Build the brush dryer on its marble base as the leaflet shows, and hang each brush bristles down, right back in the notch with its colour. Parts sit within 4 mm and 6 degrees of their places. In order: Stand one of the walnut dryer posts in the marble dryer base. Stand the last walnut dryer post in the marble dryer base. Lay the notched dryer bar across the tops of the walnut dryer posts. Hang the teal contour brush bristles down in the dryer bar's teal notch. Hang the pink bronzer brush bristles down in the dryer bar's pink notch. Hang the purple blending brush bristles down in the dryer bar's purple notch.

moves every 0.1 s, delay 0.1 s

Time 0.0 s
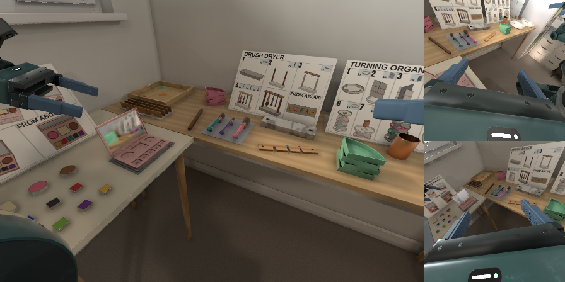C535 R560522302466532588594505534110e623563241 L434538343588541522525497403110e378567277 E522535

hold
E490499
E465497
E432493
E404490
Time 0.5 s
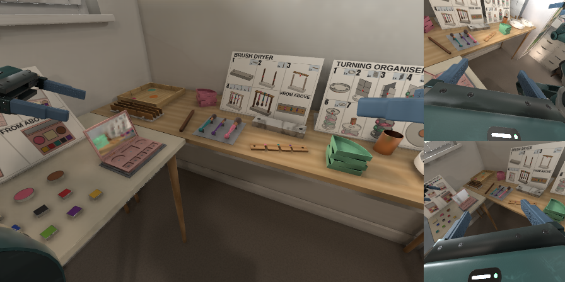C534 R550522309455532583589505546110e620563257 L420538334585541533537497407110e373567261 E514534

E392489
E399490
E425493
hold
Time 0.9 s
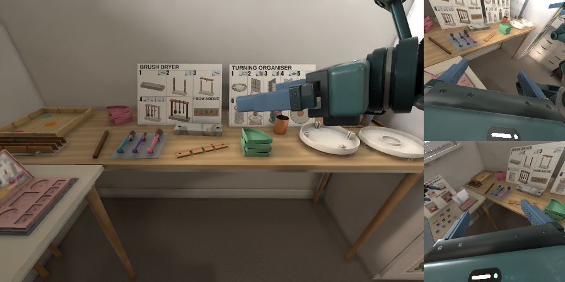C532 R511523323424532557561505579110e597564305 L382539291563541566573497432110e370568205 E489532

hold
hold
hold
hold
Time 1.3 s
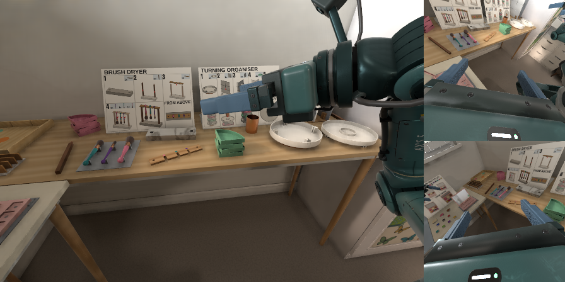C531 R505523323421532552556505583110e592564311 L379539283559541570577497436110e372568196 E486532

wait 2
R509515515497500494460 L494494518493502502500
R517530531494500488460 L488490536487504505500
R521538538492501487460 L488496543486504508500
R521540535493503486460 L489507540489502509500
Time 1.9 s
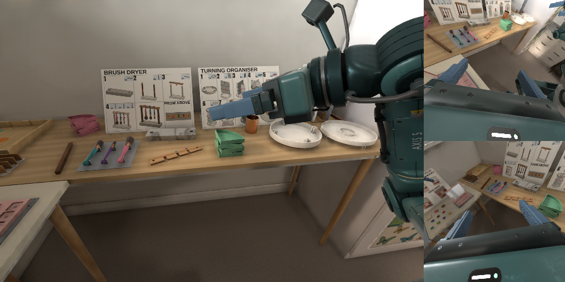C531 R510532332425544550557504582095e597568306 L375536293559553561575493434110e366546202 E486532

R521543533495505485460 L499522526498500506500
R521546531496507485460 L510535510507498503500
R520546528496509486460 L510531500507498501500
R522547527497510486467 L506519496503499501500
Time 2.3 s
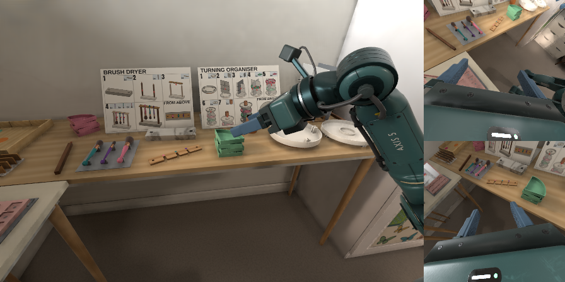C531 R520552346441563551564497577059e602570301 L376547302554558561575499434110e367548202 E486532

R524547525498511487500 L503509497
R524547522499512488500
R524546520499512490500
R524542518500512491500
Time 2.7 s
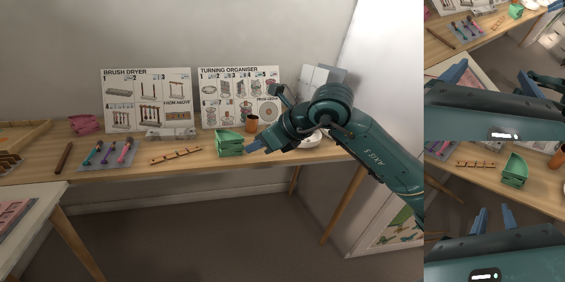C531 R530573357464574556574487566030e606573296 L377550301553557562576500435110e367551201 E486532

R519530512500509493500
R512518507500506496500
R505508503
R501502500
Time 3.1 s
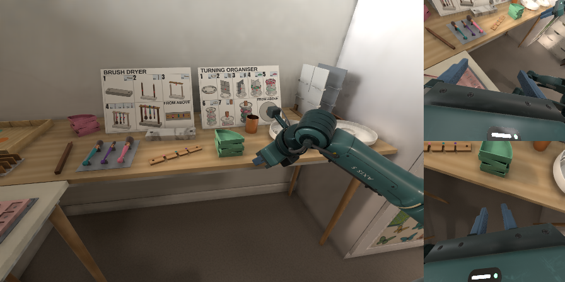C531 R537585361477577559580480557030e608574293 L377550301553557562576500435110e367551201 E486532

hold
hold
hold
R500497500e498500500 L501497500e500494499
R500491500e498494500 L501491500e500488499
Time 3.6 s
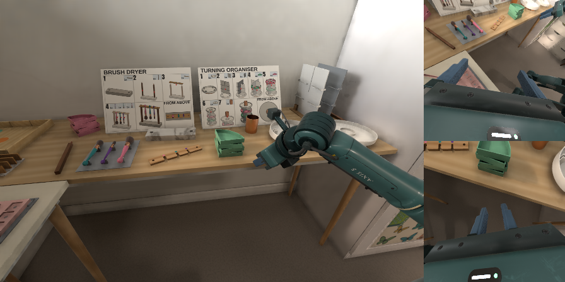C531 R537585361477577559580480556030e607574293 L377550301553557562576500435110e367550201 E486532

R500486500e500486500 L500485500e500484500
R500480500e500481501 L499480500e500481501
R500476500e499479502 L500477500e499479502
R500476500e499479501 L500476500e500478501
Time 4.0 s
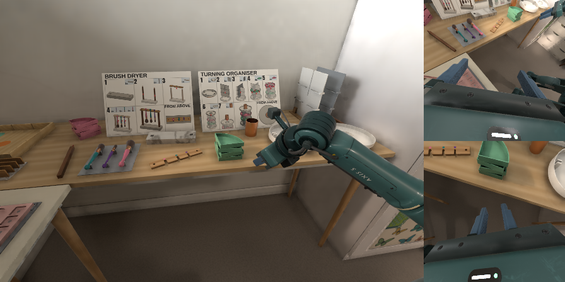C531 R537584361477577560580480556030e607573294 L377549301554557562576500435110e367548201 E486532

R500478500e500479500 L500478500e500478501
R500478500e500478500 L500478500e500478500
R500479500e500479500 L500479500e500478500
R500479500e500479500 L500479500e500479500
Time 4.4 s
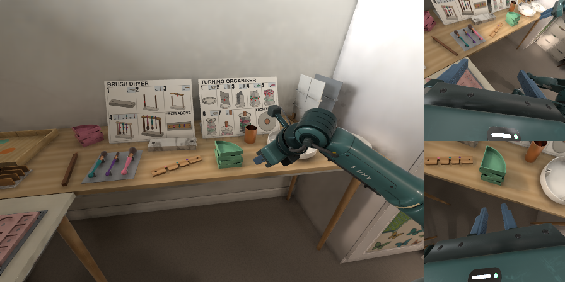C531 R537583361477577560580480556030e607573294 L377549301553557562576500435110e367548201 E486532

R500479500e500479500 L500479500e500479501
R500480500e500479499 L500480500e500480500
R500479500e500479500 L500479500e500479500
R500480500e500479500 L500479500e500479500
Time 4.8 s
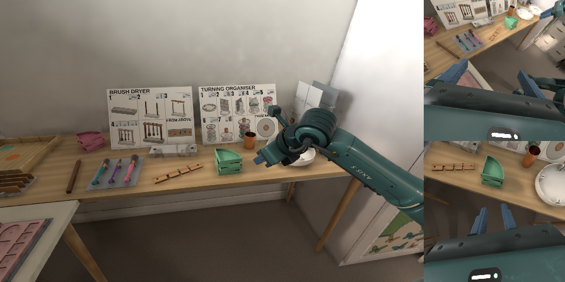C531 R537583361477577559580480556030e607573294 L377549301553557562576500435110e367548201 E486532

R500480500e500480500 L500480500e500479500
R500480500e500480500 L500480500e500480500
R500480500e500480500 L500480500e500480500
R500481500e501480499 L500481500e500481500
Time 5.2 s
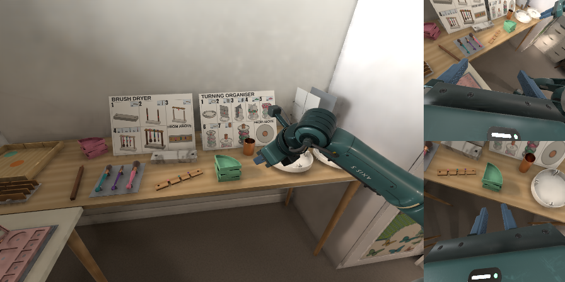C531 R537583361477577559580480556030e607573294 L378549301554557562576500435110e367548201 E486532

R500484500e501481498 L500484500e500482500
R500490500e501485497 L500489500e500486499
R500496500
R500499500
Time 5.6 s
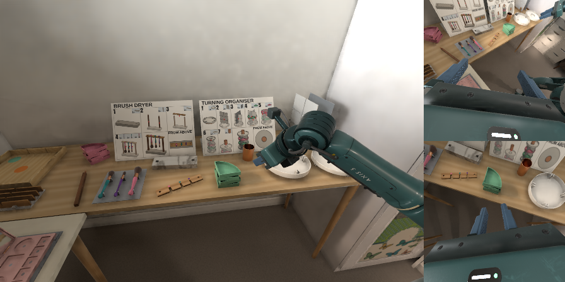C531 R537585361477577559580480556030e607575293 L377551301553557562576500435110e367550201 E486532

hold
hold
hold
hold
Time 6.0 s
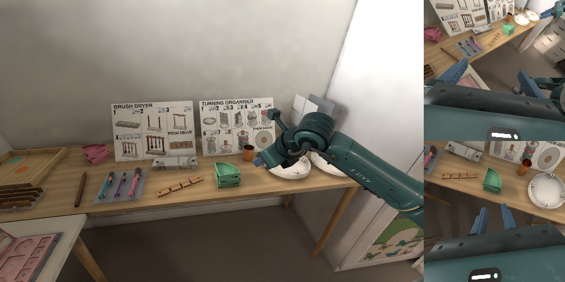C531 R537585361477577559580480556030e607575293 L377551301553557562576500435110e367550201 E486532

B502498499
B505495498
B509492498
B513488497
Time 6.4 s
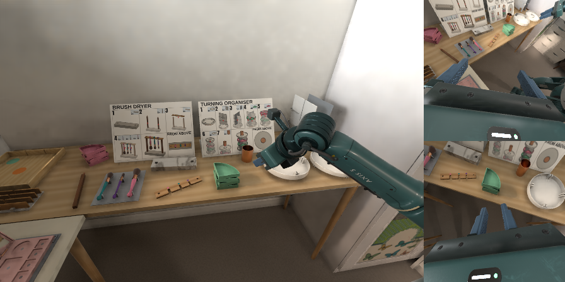C531 R537585361477577560580480556030e607575293 L377551301553557562576500435110e367550201 E486532

B517484495
B520481493
B523477492
B526474492
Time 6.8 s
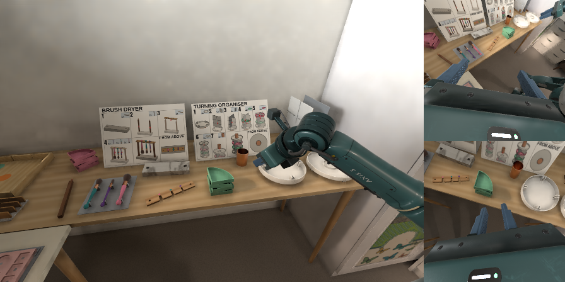C531 R537585361477577560580480556030e607575293 L378551301554557562576500435110e367550201 E486532

B529472492
B531470491
B534468489
B535466488
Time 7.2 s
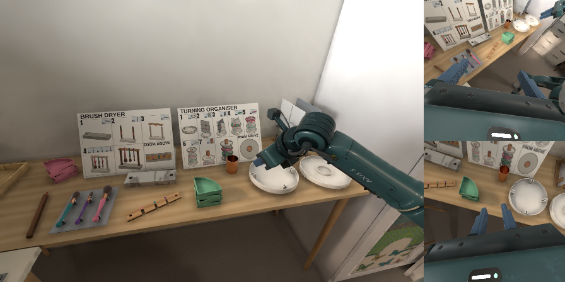C531 R537585361477577560580480556030e607575293 L378551301554557562576500435110e367550201 E486532

B537464488
B538463489
B539462488
B539462488
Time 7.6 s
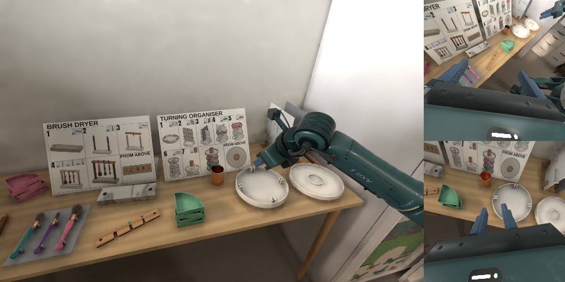C531 R537585361477577559580480556030e607575293 L378551301554557562576500435110e367550201 E486532

B540462488
B540462488
B539462488
B537464488
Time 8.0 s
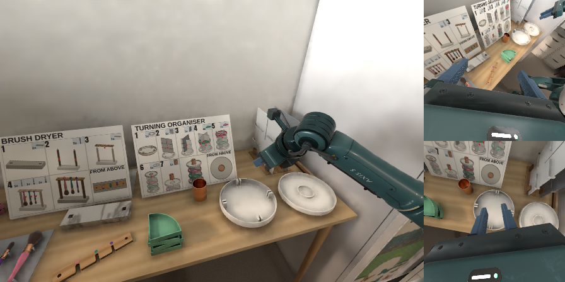C531 R537585361477577559580480557030e607575293 L377551301553557562576500435110e367550201 E486532

B536465488
B534467489
B532469490
B530471491
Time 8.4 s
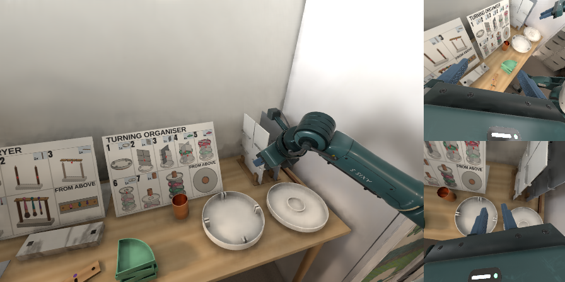C531 R537585361477577559580480556030e607575293 L377551301553557562576500435110e367550201 E486532

B527473492
B525476493
B522480493
B518483494
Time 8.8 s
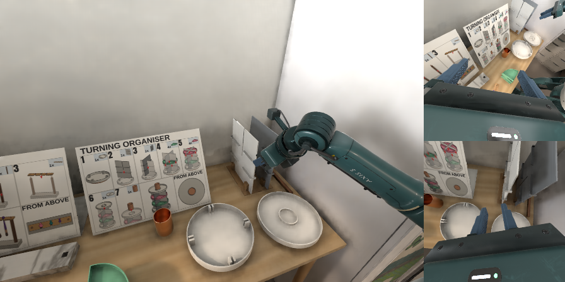C531 R537585361477577559580480557030e607575293 L377551301553557562576500435110e367550201 E486532

B514486496
B511490497
B507494498
B503497499
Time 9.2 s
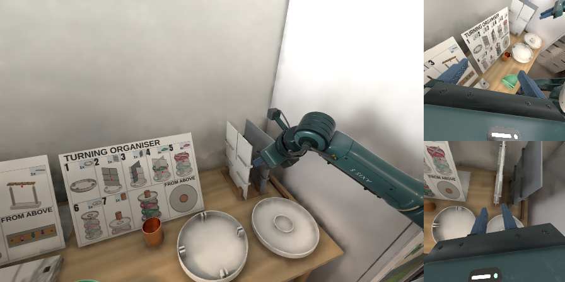C531 R537585361477577559580480557030e607575293 L377551301553557562576500435110e367550201 E486532

hold
hold
hold
hold
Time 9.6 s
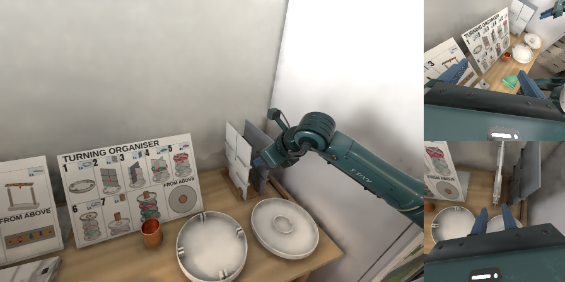C531 R537585361477577560580480556030e607575293 L377551301553557562576500435110e367550201 E486532

hold
R509505505494504500506
R517509511488509500500
R520511513486511500500
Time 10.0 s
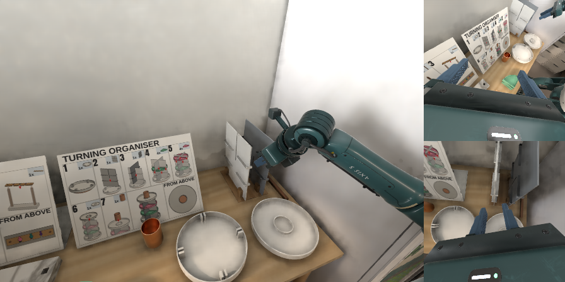C531 R541587364481582554584485553036e606575295 L377551301553557562576500435110e367550201 E486532

R520511512486511500500
R520511512486510499500
R522513513485510499500
R525518515485510499500
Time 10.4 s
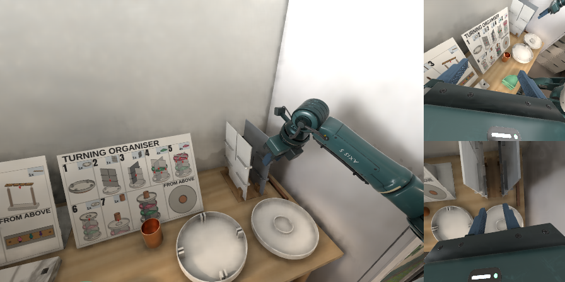C531 R550593369488592536591496541036e602574299 L377551301553557562576500435110e367550201 E486532

R528523516487509499500
R529530517489506499500
R530535517491503498500
R526538515495501498500
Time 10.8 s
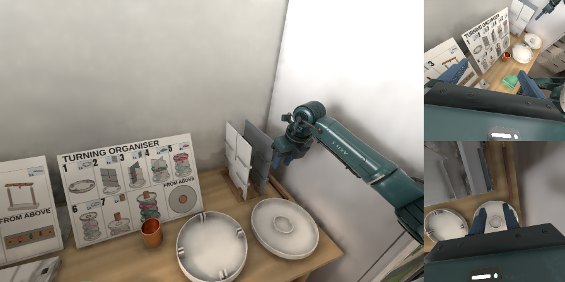C531 R563606376493598520595501532036e599574301 L377551301553557562576500435110e367550201 E486532

R521541513497500498500
R514543511
R510543509
R507541507500500500500
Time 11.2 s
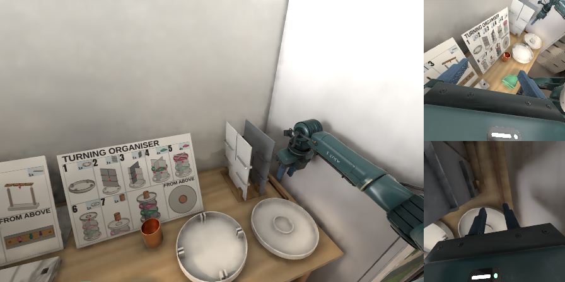C531 R571624381494598516595500532036e597577301 L377551301553557562576500435110e367550201 E486532

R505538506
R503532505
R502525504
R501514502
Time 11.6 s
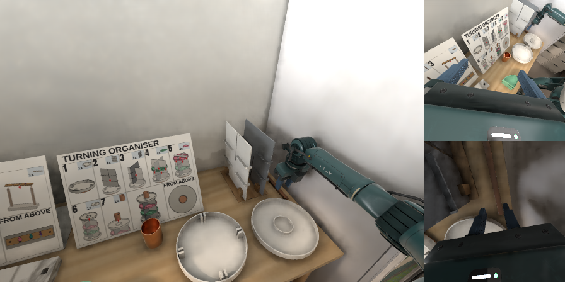C531 R572639383494599516595501532036e593581302 L377551301553557562576500435110e367550201 E486532

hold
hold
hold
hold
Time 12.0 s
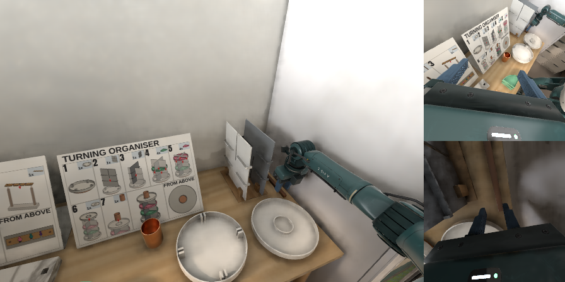C531 R572640383494598516595500532036e593582301 L377551301553557562576500435110e367550201 E486532

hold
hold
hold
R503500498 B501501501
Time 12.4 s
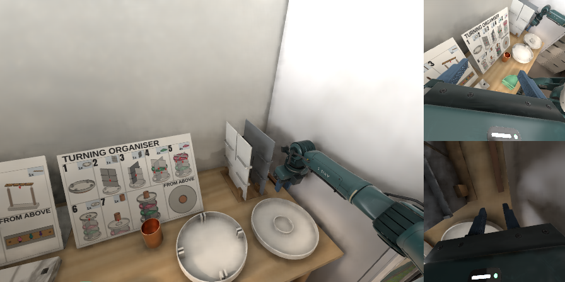C531 R572640383494598516595500532036e593582301 L377551301553557562576500435110e367550201 E486532

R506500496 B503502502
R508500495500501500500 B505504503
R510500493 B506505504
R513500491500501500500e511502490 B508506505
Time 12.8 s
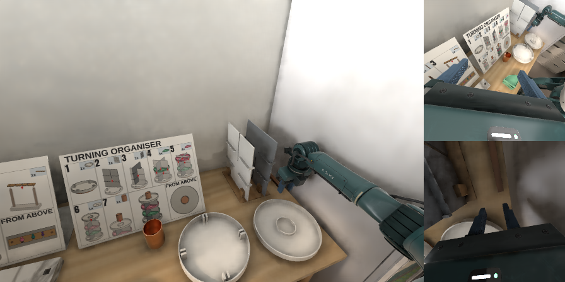C531 R576640380494598516595500531036e597581299 L377551301553557562576500435110e367550201 E486532

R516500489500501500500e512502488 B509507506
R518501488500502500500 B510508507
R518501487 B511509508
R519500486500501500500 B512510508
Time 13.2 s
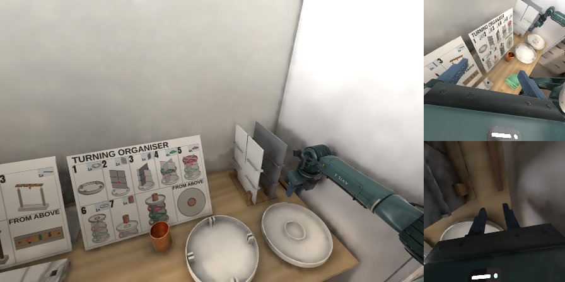C531 R583640375495598517596500529036e603581293 L377551301553557562576500435110e367550201 E486532

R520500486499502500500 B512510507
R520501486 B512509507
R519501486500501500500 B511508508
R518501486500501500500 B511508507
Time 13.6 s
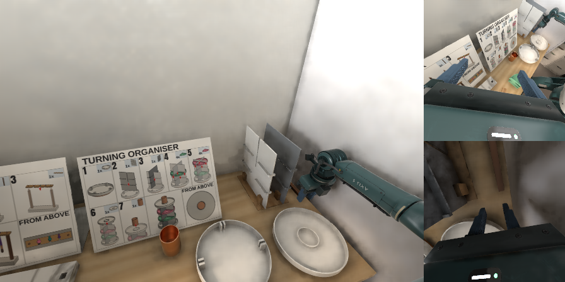C531 R592640369495598517596500527036e610579287 L377551301554557562576500435110e367550201 E486532

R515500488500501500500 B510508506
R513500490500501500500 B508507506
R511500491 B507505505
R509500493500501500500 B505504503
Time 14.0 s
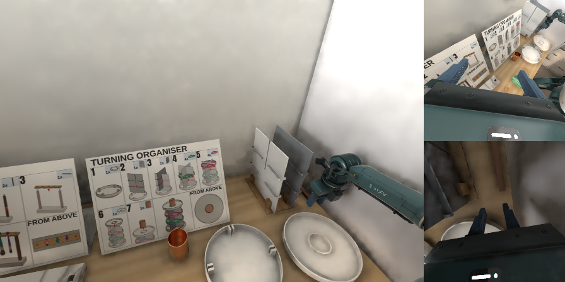C531 R598640364496598517597500526036e615576282 L378551301554557562576500435110e367550201 E486532

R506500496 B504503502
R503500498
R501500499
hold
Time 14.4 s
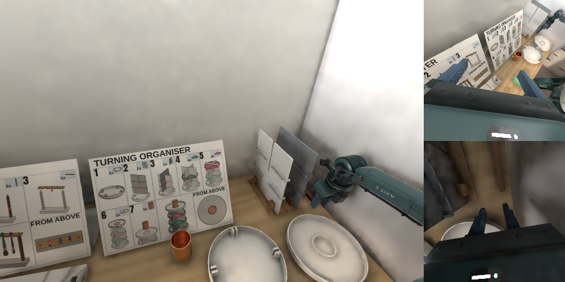C531 R600640363496598517597500525036e616575281 L378551301554557562576500435110e367550201 E486532

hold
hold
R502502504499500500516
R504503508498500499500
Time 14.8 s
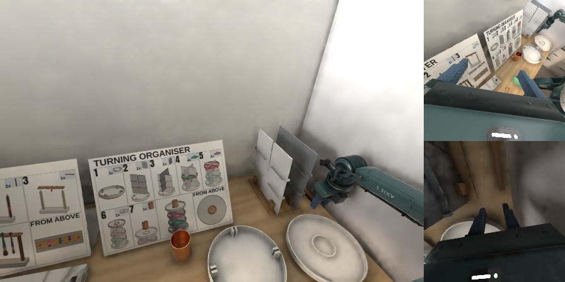C531 R600640364496599516597500525041e615575282 L377551301553557562576500435110e367550201 E486532

R504504510497500499500
R502504511496500499500
R499503512495500499500
R497503515495500498500
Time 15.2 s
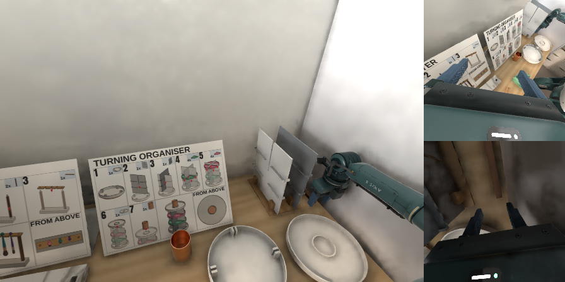C531 R601642368497599510597501525052e609578289 L377551301553557562576500435110e367550201 E486532

R497503516494500498500
R497503515494500498500
R497506512496500498500
R498509509497500498500
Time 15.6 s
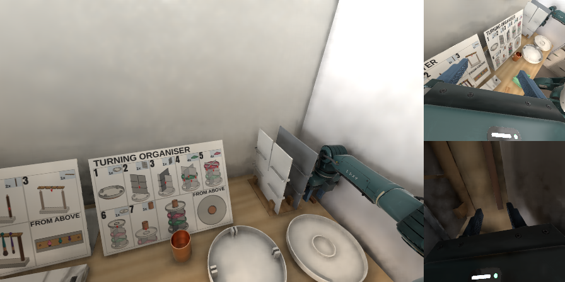C531 R600644374499600502597500525052e599578299 L377551301553557562576500435110e367550201 E486532

R499510505
R499511502
R500508500
hold
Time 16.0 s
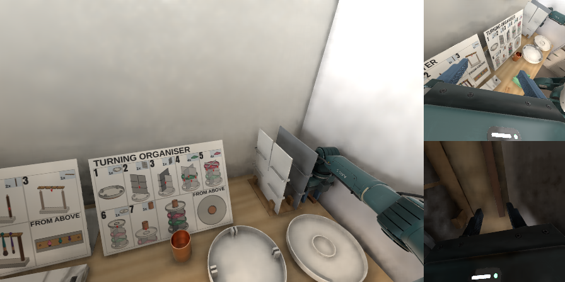C531 R599648376500600500597500525052e594579302 L377551301553557562576500435110e367550201 E486532

hold
hold
R500500500500500500460
R500500500500500500460
R500500500500500500460
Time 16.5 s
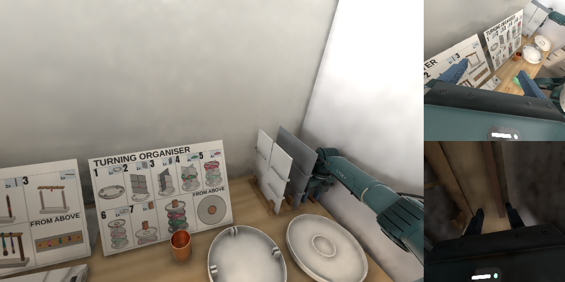C531 R599648375500600500597500525039e595579302 L377551301553557562576500435110e367550201 E486532

R500500500500500500461
hold
hold
hold
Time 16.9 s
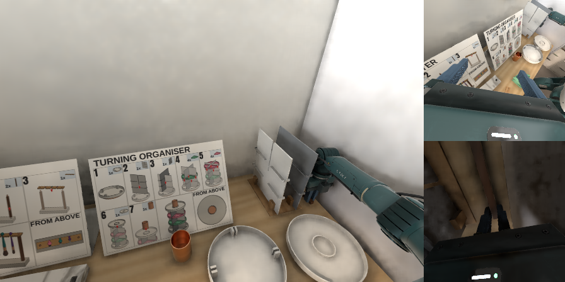C531 R599648376500600500597500525013e595579302 L377551301553557562576500435110e367550201 E486532

hold
R501500495
R503500487
R505500481
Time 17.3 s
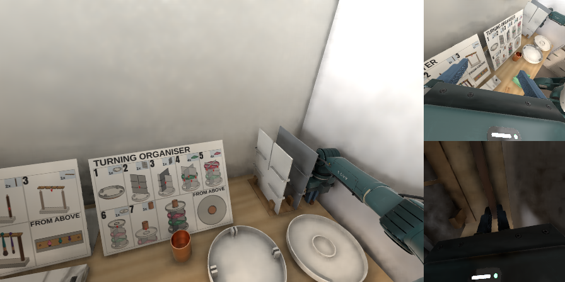C531 R600648373501600500597499525013e598580299 L377551301554557562576500435110e367550201 E486532

R506500478
R505500479499500501500
R505500479
R504500483
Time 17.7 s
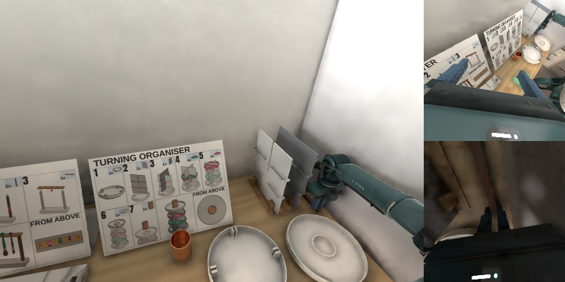C531 R602648364500600500597500525013e607579290 L377551301554557562576500435110e367550201 E486532

R503501490
R501501496500500500516
hold
hold
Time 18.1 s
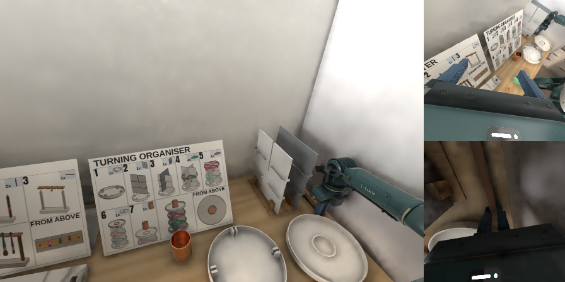C531 R603648361500600500597500525022e609579288 L377551301553557562576500435110e367550201 E486532

R500500500
hold
hold
R499499504
R497498511
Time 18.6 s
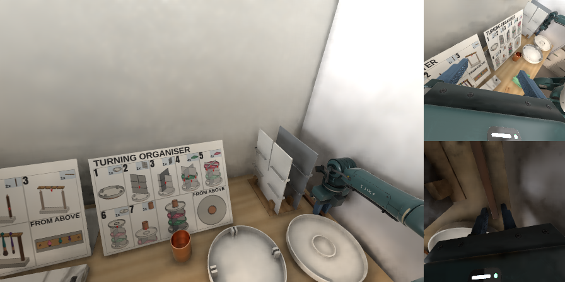C531 R603648361500600500597500525029e609579288 L377551301553557562576500435110e367550201 E486532

R496498516
R496498518
R495499518
R495500517
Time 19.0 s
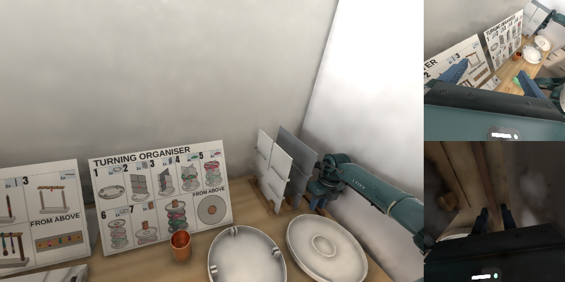C531 R601648368500600500597500525029e602580295 L377551301553557562576500435110e367550201 E486532

R496500517
R496500517
R497501513
R499504507
